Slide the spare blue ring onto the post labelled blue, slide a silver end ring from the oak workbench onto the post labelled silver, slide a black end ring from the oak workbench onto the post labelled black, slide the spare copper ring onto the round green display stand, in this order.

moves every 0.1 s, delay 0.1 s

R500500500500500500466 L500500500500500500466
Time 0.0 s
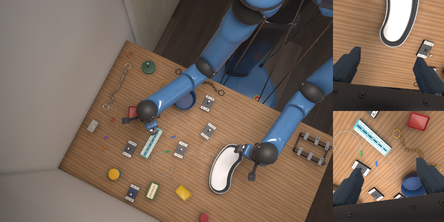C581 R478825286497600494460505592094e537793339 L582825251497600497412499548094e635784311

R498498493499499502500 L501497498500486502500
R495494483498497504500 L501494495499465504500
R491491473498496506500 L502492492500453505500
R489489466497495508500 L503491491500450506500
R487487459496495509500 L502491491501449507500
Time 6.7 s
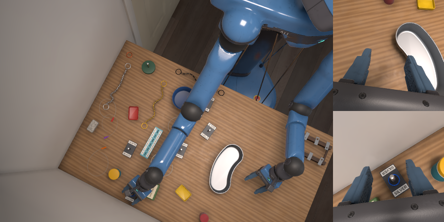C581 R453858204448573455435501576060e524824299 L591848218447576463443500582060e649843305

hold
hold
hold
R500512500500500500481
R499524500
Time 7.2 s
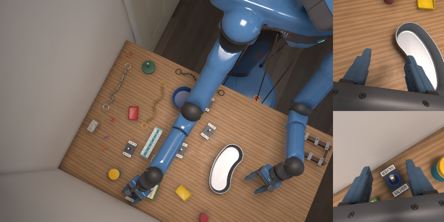C581 R453858204448573455435501576060e524824299 L591848219447576463443500582060e649843305

R499530501
R499529501500500501500
R499525500
R499521500
R500515500
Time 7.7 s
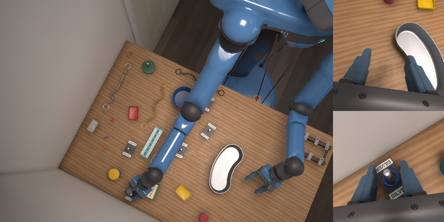C581 R453874204448572455435500576041e524824299 L591848219447576463443500582060e649843305

R500511501
hold
R500502501
R500502500501500500500
hold
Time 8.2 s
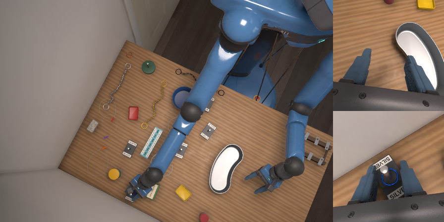C581 R453877204447572455435500576041e524823299 L591848219447576463443500582060e649843305

hold
R500502500500500500478
hold
hold
hold
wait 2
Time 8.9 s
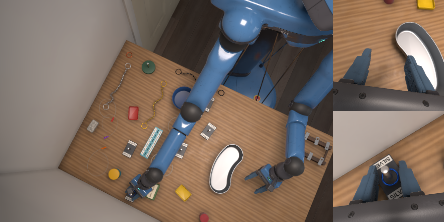C581 R453877204448572455435500576032e524823298 L591848219447576463443500582060e649843305

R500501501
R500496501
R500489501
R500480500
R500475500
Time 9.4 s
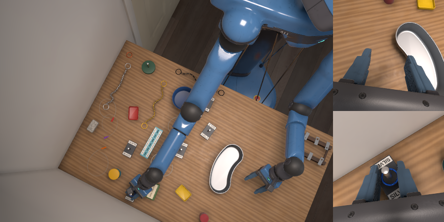C581 R453875204447572455435499576031e524823299 L591849219447576463443500582060e649843305

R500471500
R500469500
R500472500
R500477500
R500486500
